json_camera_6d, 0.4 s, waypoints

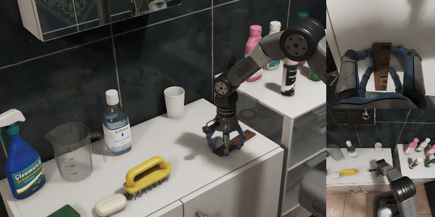R 201 121 1370, 6 85 52, 7 -52 85, 57, tips 0 -33 123, 38 0 123, 0 37 123, -37 0 123. Camera 838, -6 -85 -52
{"arm": {"position": [0.201, 0.121, 1.370], "rotation": [-0.996, 0.019, 0.090, 0.067, -0.523, 0.850], "gripper": 0.057, "thumb": [0.000, -0.033, 0.123], "index": [0.038, 0.000, 0.123], "middle": [0.000, 0.037, 0.123], "ring": [-0.037, 0.000, 0.123]}}

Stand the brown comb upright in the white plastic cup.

{"arm": {"position": [0.201, 0.124, 1.370], "rotation": [-0.996, 0.021, 0.091, 0.067, -0.520, 0.852], "gripper": 0.041, "thumb": [0.000, -0.026, 0.121], "index": [0.029, 0.000, 0.121], "middle": [0.000, 0.028, 0.121], "ring": [-0.028, 0.000, 0.121]}}
